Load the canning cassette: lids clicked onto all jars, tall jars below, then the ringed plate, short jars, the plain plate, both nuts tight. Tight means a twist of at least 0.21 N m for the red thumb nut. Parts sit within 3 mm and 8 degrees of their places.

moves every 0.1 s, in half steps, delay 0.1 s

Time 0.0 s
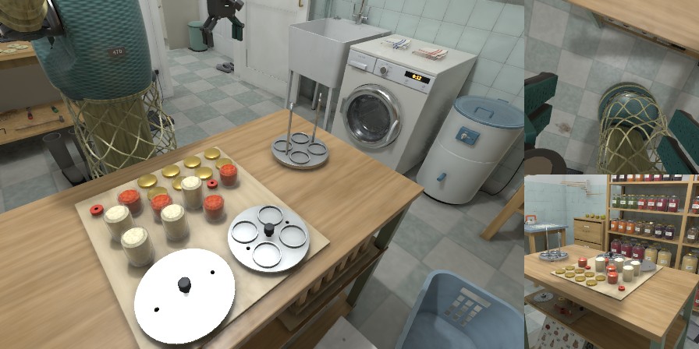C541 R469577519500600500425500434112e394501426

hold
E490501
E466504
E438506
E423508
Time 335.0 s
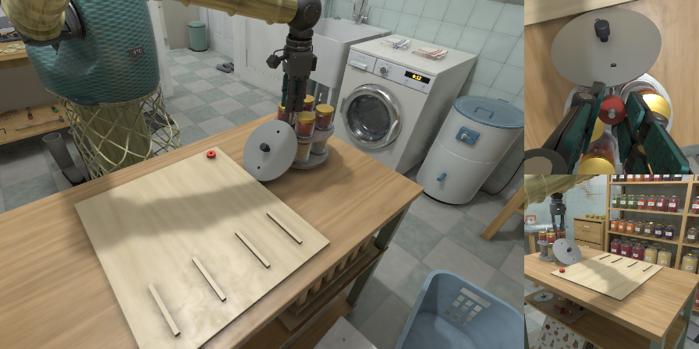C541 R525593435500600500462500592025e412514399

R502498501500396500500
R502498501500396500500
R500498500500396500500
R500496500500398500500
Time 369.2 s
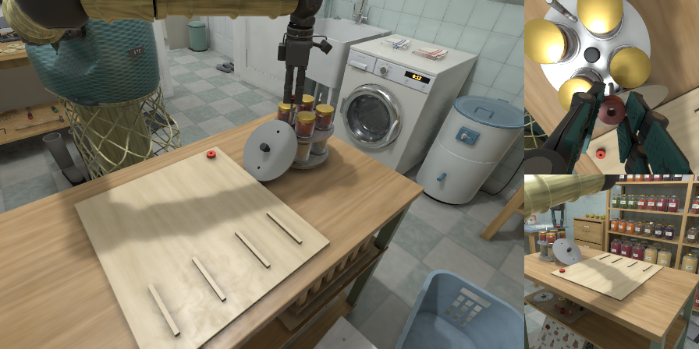C541 R524585435500600500487500401026e411524394

R443488486500520500500
R417518480500530500500
R407542477502532501500
R409552478500532503500
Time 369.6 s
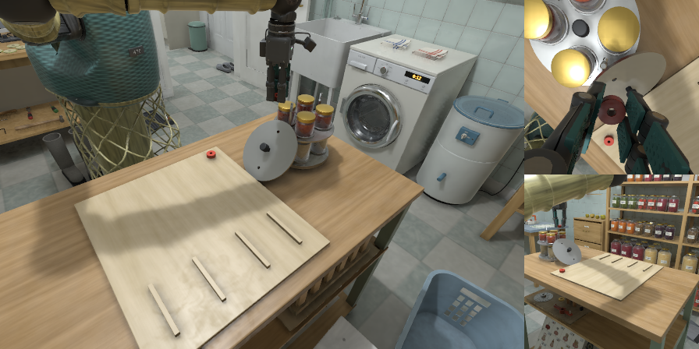C541 R508587431501600500468500405026e397522385

R411558478500532503500
R410558479502532501500
R410558479502532501500
R411556478502532501500
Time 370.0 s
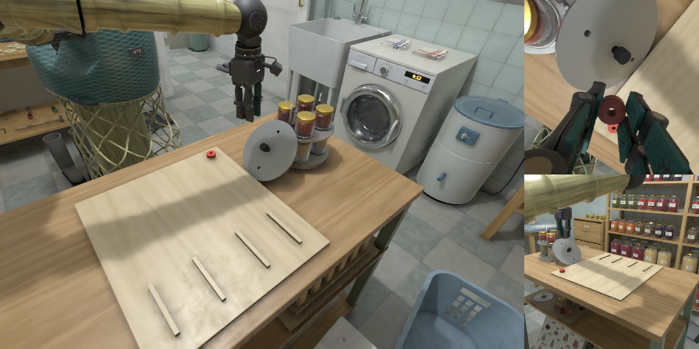C541 R489600427501600500446500416026e381525376

R413556479500532503500
R412556481502532501500
R413558479500532500500
R415560481500530500500
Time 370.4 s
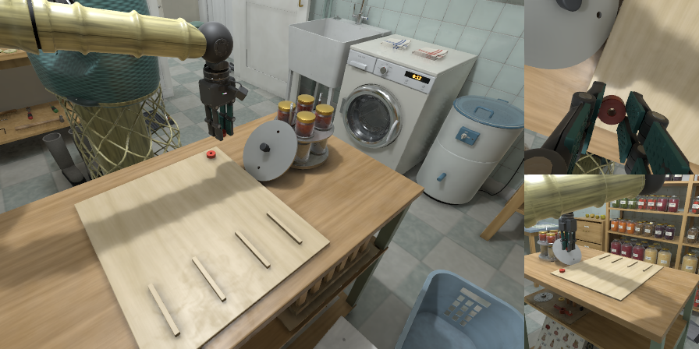C541 R470612422501600500427501432026e365529369

R419566482500528503500
R430568483500526503500
R454560490500518500500
R477550496500508500500e484528491
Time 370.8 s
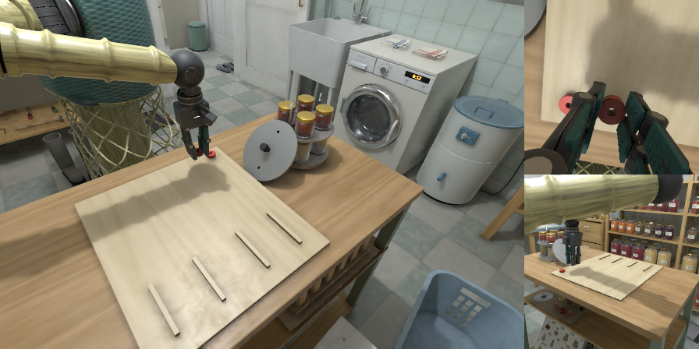C541 R455627419500600500416500446025e353535365

R493538499
R499530502
R500522500
R500522500
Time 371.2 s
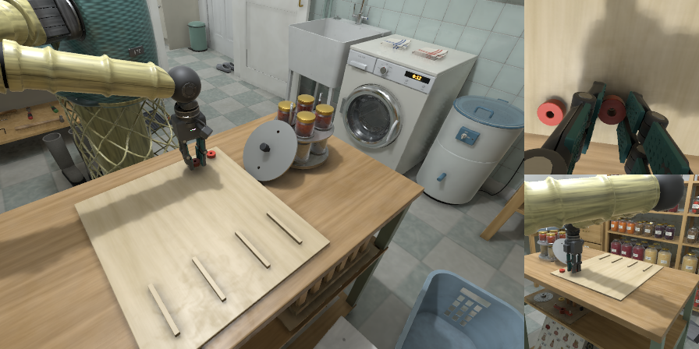C541 R454634418500600500415500447025e353539364

R502514501
hold
hold
hold
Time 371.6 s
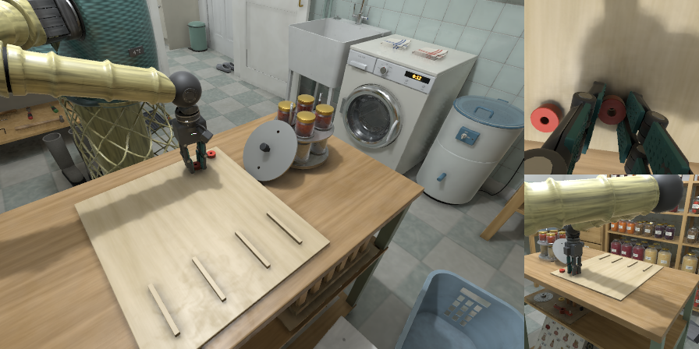C541 R454636418500600500415500447025e354540364

R500498500500500500514
hold
hold
hold
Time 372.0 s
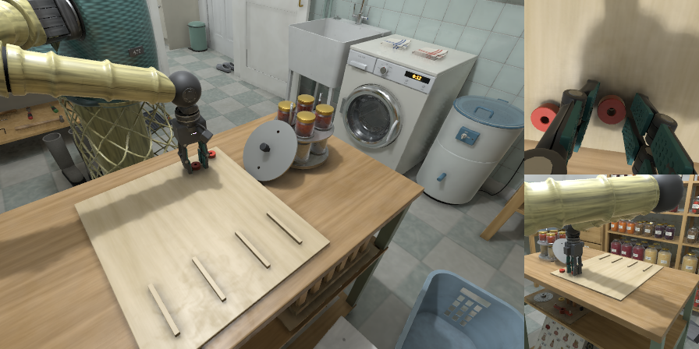C541 R454636418500600500415500447040e354540364

R502488501
R502468501
R510442501502500494500
R527422499506498487500
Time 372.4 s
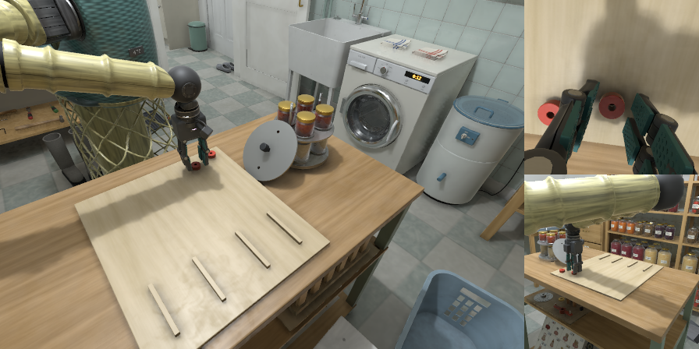C541 R455629418502600501415502447040e352537364

R544422498510494479500e471490497
R557440498512492473500
R565462494514492470500
R566478496516490469500
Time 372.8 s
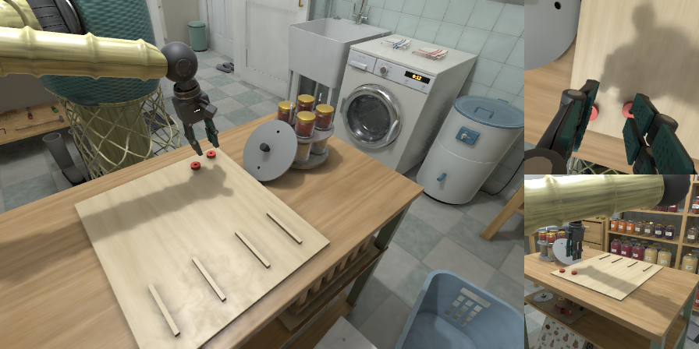C541 R466615417519598509420521443040e348536364

R566486496517490467500
R566492496517490467500
R566494496517490467500
R566496496519490469500
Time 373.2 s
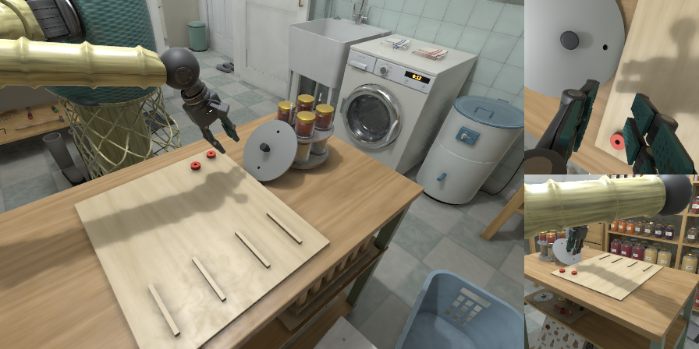C541 R481613416540589523433545442040e346543363

R565496497517490470500
R565494497517490470500
R555494497516490472500
R541496498512492479500
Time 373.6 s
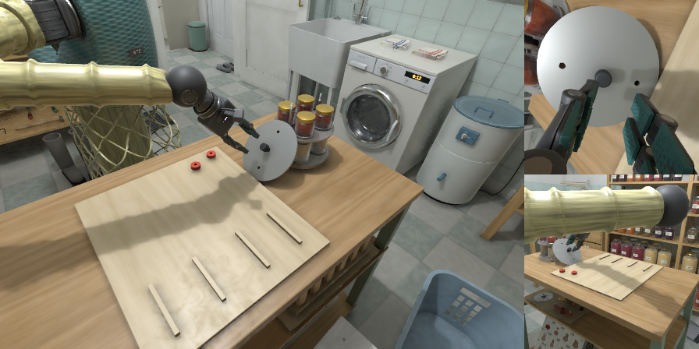C541 R494612415554575537448565444040e348552362

R525498498509496486500
hold
R502502501
hold
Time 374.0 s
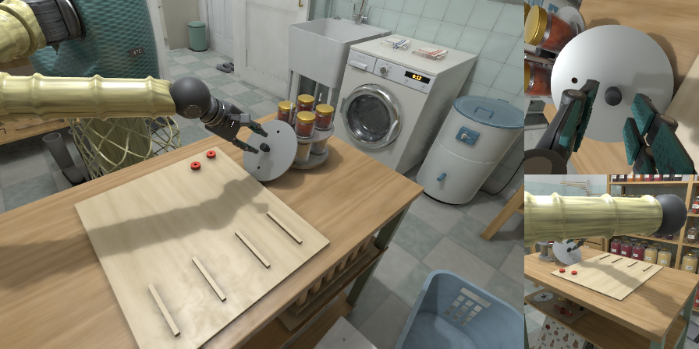C541 R497611415558571541453570446040e349555362

hold
hold
R509514508501500498500
R520528514503498500500
R524534518503498500500
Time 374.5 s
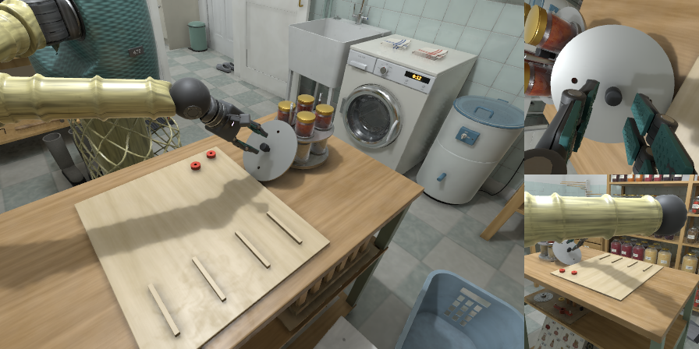C541 R499614416558570542454571446040e351557362

R523528516
R518522515
R515518513
R508512509
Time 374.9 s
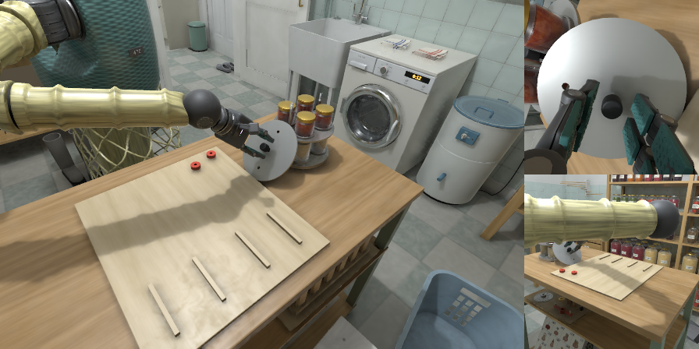C541 R503619419558569543454571446040e356559363

hold
hold
hold
R502500501
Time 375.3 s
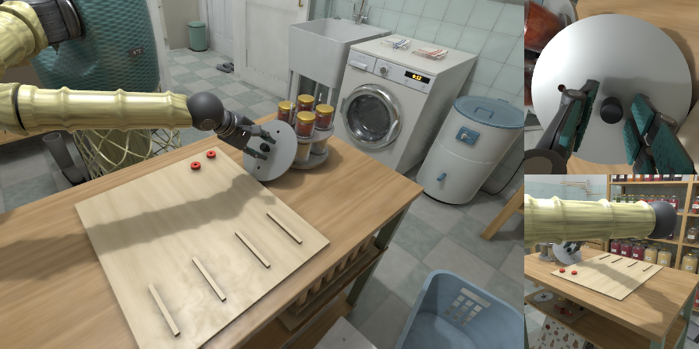C541 R504620420558569543454571446040e356560363

hold
R502500501
R502500501
hold
hold
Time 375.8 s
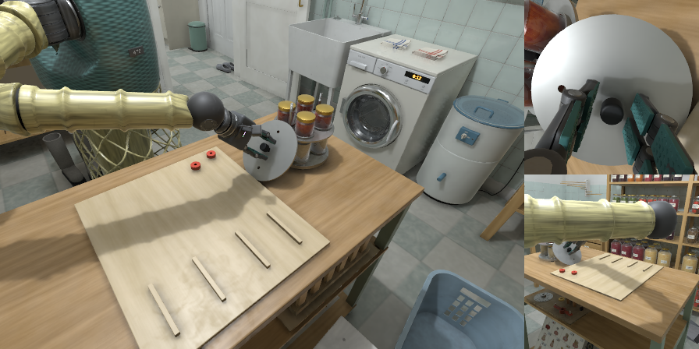C541 R504621420558569543454571446040e357560363

hold
R500500500500500500474
hold
hold
hold
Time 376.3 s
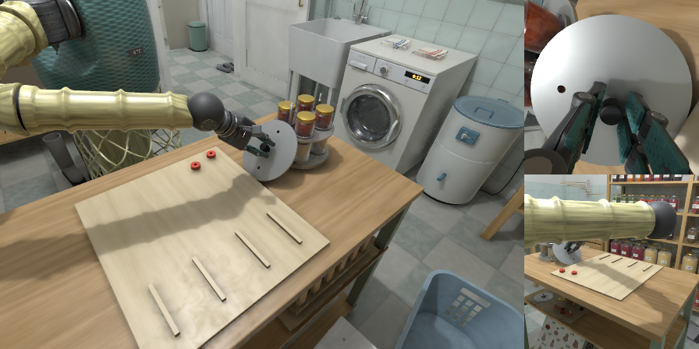C541 R504621420558569543454571446021e357560363

R500490503
R500474503
R500458500497502503500
R497450497492504509504
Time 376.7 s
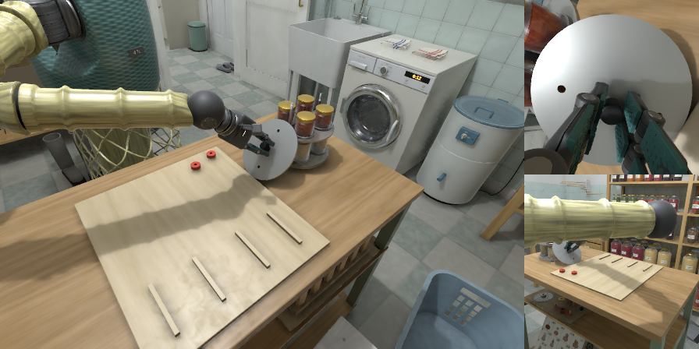C541 R504618420558570542454571446021e357557363

R495448496487506518500
R494450495484506526500e528438510
R494454495481508529500
R494454492480508530500
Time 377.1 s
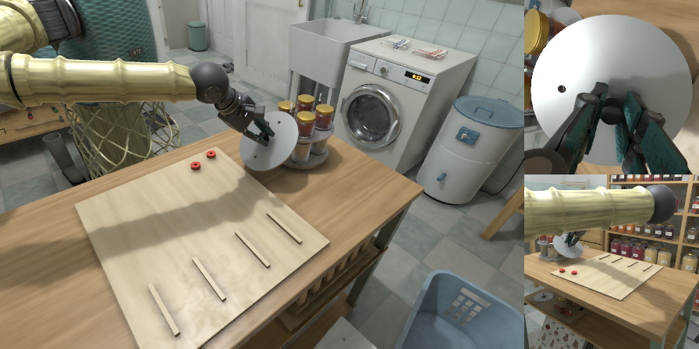C541 R503608418548582533442557442021e363544366

R494450492480508530500
R495448493480508530500
R497444497481506531500
R501438498481506531500
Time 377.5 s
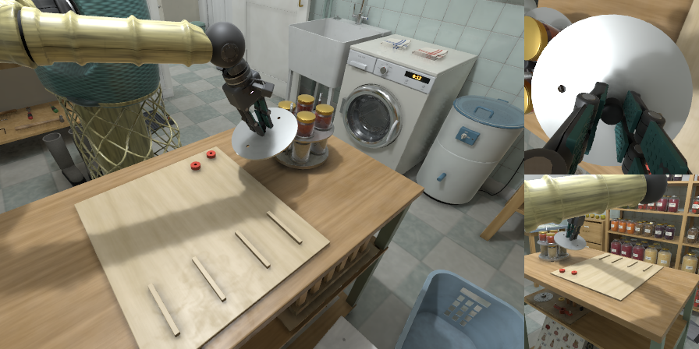C541 R502598417529594517428533440021e373529371

R506430502481504531500
R510422506481502531500
R527430520482502527500
R547450540487500518500
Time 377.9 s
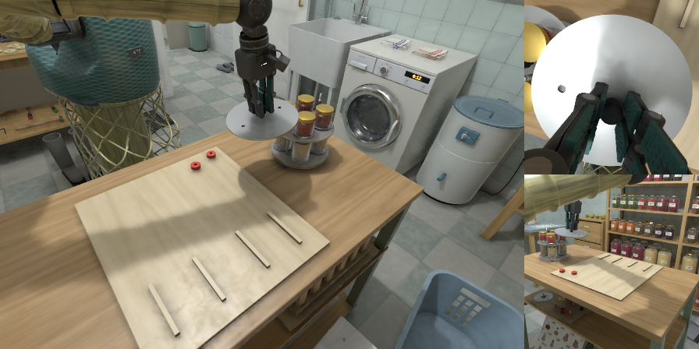C541 R503583417507600504421508439021e387515382

R566472555494500510500
R574490562497500503500
R574498562
R574498562
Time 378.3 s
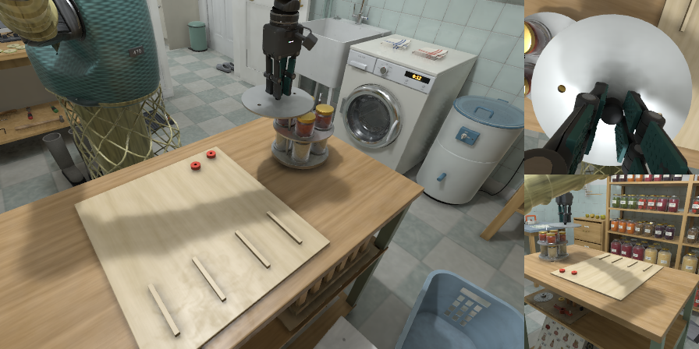C541 R517578429499600500421499439021e405513394

R571500562
R566506558
R554514548
R539518535
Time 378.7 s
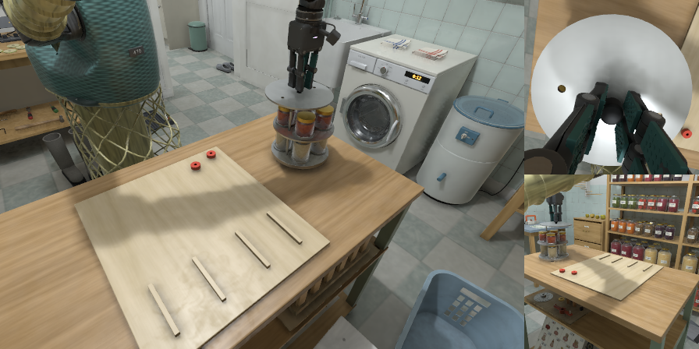C541 R532579441499600500421500439021e419515406

R523512519
R509504508
hold
hold
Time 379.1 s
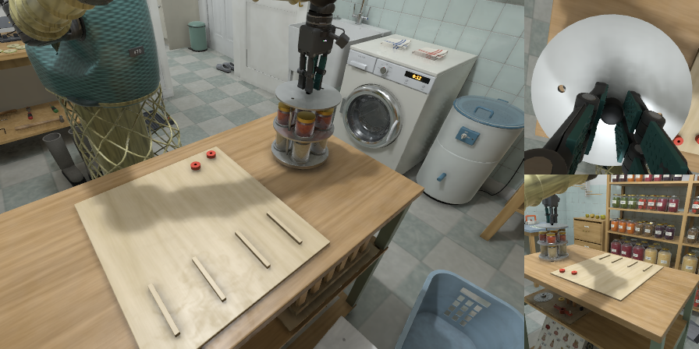C541 R537582445500600500421500439021e422517408

hold
hold
R499496502
hold
R497496500
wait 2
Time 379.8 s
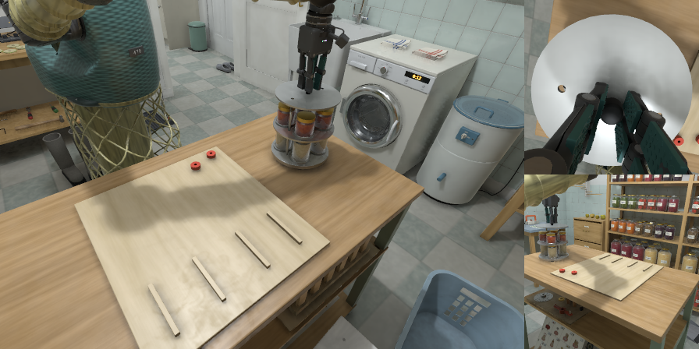C541 R536582445500600500421500439021e422516408

hold
R499498502
R499504502
R500508500
R500508500
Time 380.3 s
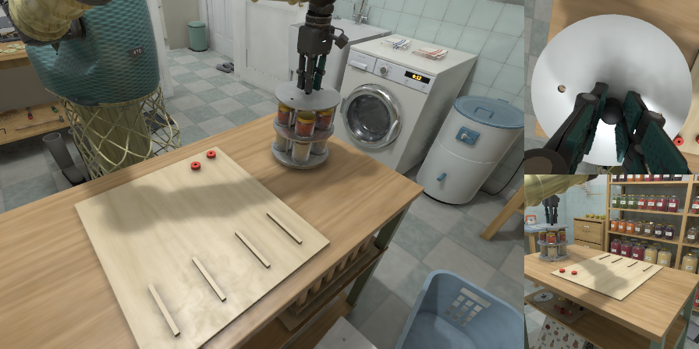C541 R536583445500600500421500439021e422517408

R502508501
R499508502
R499508502
hold
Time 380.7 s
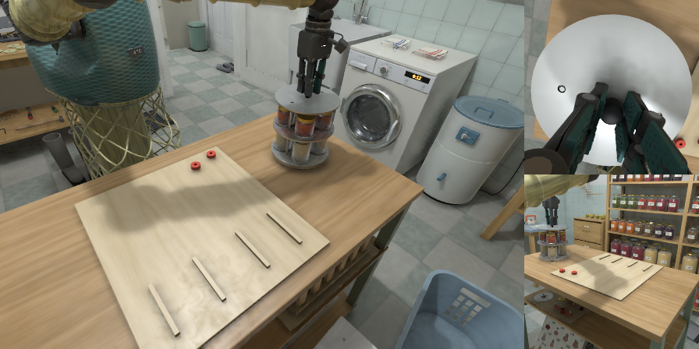C541 R536586445500600500421500439021e422518408

R500498500
hold
hold
R499510502
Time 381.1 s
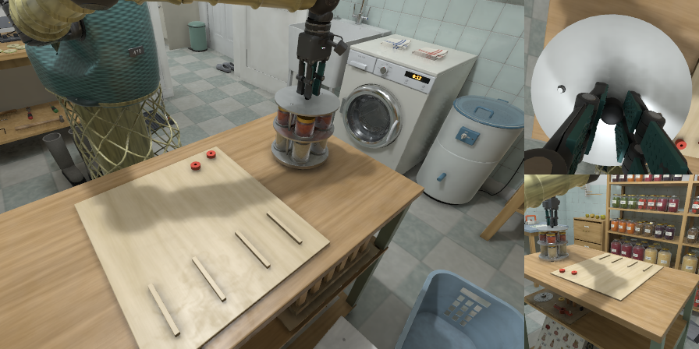C541 R536586445500600500421500439021e422518408

R499522502
R500524500
R500516500
R499506502
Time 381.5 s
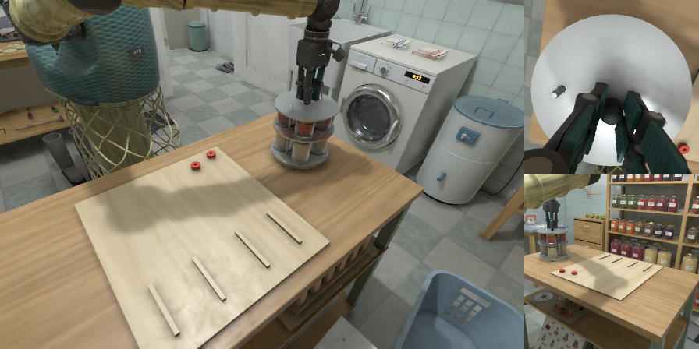C541 R536591445500600500421500439021e423521407

hold
hold
R500504500500500500515
hold
hold
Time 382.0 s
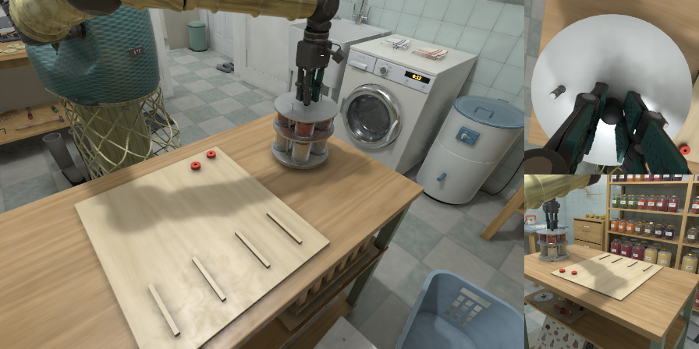C541 R536592445500600500421500439031e423521407

hold
R499494502
R499476502
R499452502
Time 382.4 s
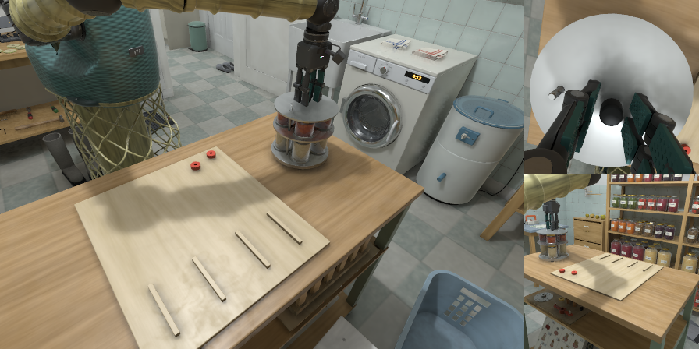C541 R536591445500600500421500439036e423520407

R493426499
R481414497500500500504
R451438493
R424478488
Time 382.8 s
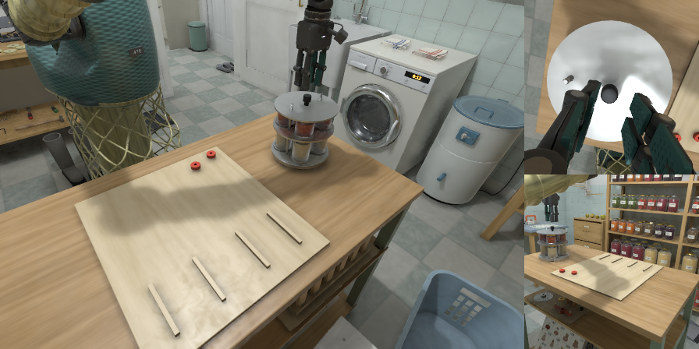C541 R533576444500600500421500439040e417512405

R412520484502498501500
R412546484
R414560488500498503500
R414562488
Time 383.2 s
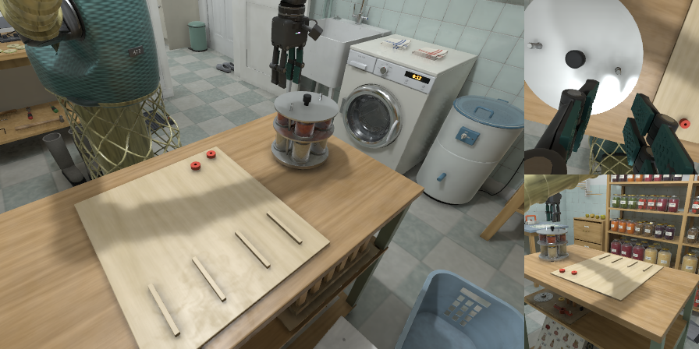C541 R515581441501600500421500438040e403512393

R414562488
R415560486502498501500
R415562486
R415560486
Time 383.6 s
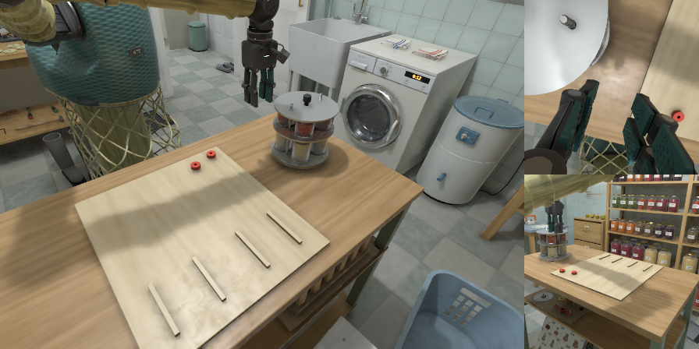C541 R496594438500600500422500437040e389517382

R415560486
R417560487500498500500
R418562489
R421566488500498503500
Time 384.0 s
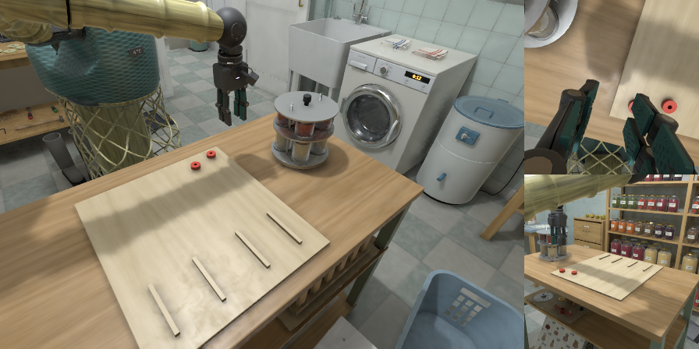C541 R478607435501600500423501436040e375521374

R434574489
R447580492
R469568497
R486550498
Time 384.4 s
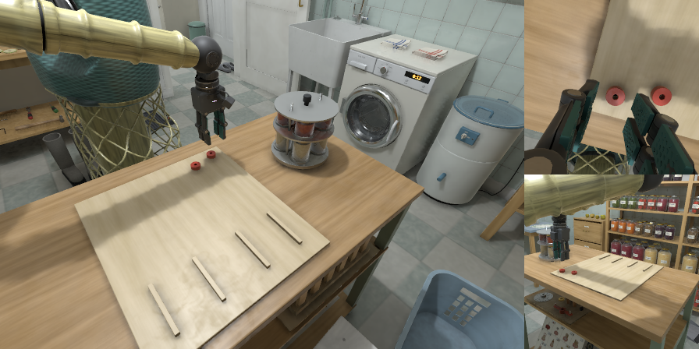C541 R464624433500600500423500436040e369528370

R497526500
hold
hold
hold
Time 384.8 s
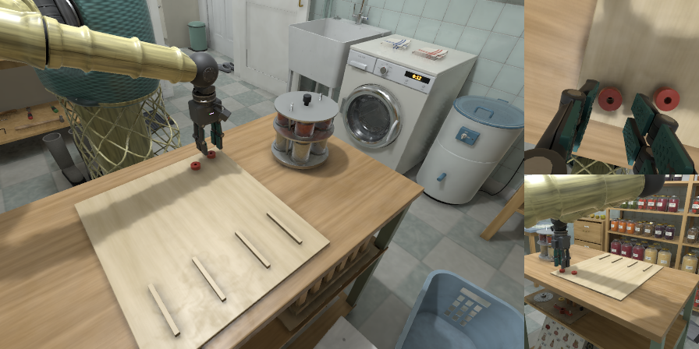C541 R463629433499600500423500436040e370530370

R500514503e503516497
R502530504e505520497
R502534501e507516498
R502526501e508514499
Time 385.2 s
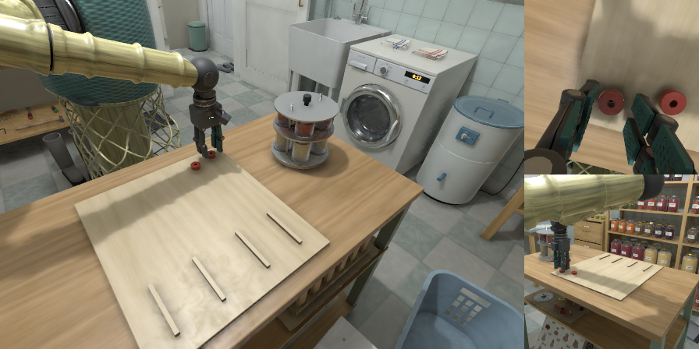C541 R463634433499600500423499436040e371533370

R500514503e506508500
R500506503
hold
hold
R500498500501500498480
